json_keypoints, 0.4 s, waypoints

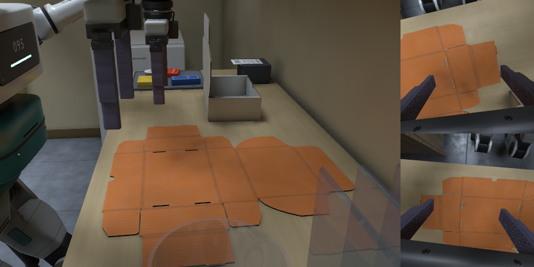R 389 -206 198, 0 0 -100, 0 100 0, 128. L 435 66 139, 0 0 -100, 0 100 0, 128. Base. Camera 503 -768 401, 3 91 -41, 100 -3 0
{"right": {"points": [389.0, -205.8, 318.4, 388.9, -279.7, 198.3, 389.2, -131.7, 198.5]}, "left": {"points": [435.1, 65.9, 258.8, 435.1, 139.8, 138.8, 435.3, -8.2, 138.8]}, "base": [0.0, 0.0, 0.000]}

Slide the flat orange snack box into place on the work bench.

{"right": {"points": [400.2, -223.2, 306.1, 400.6, -277.1, 186.0, 399.8, -169.1, 186.1]}, "left": {"points": [437.2, 78.9, 251.4, 436.7, 132.8, 131.4, 437.8, 24.8, 131.4]}}
